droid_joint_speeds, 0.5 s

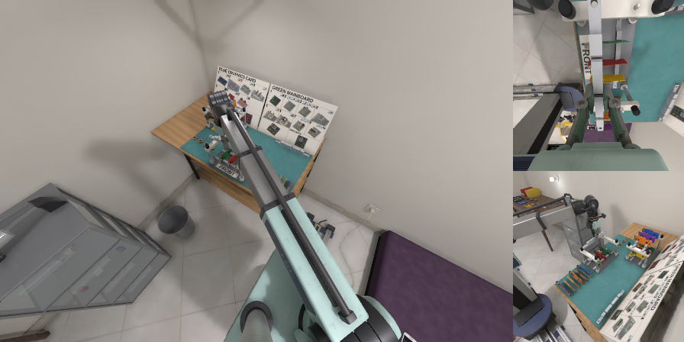R joints -60 97 154 153 0 -98 -30, 429 660 209, 1 -1 -100, 100 0 1, 13. Torso joints 647. Base. Camera 15 210 826, 47 32 -82, 56 -83 0

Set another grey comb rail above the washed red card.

[0.00, -0.03, -0.001, -0.001, 0.00, 0.03, 0.00, 1.00, 0.000, 0.000, 0.000, 0.000]
